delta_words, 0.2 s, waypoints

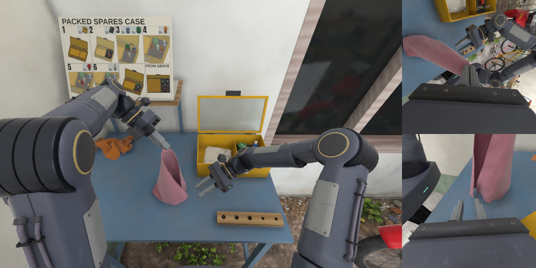R -3 609 355, -82 47 -34, -38 1 93, 26. L -119 401 392, 65 73 -22, 69 -68 -23, 2. Base. Head 0 41. Camera 696, 0 66 75, 100 0 0

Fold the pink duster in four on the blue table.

R left 12 down 4 away 1 ccw 6 L right 0 tipaway 0 close 1 B500500500
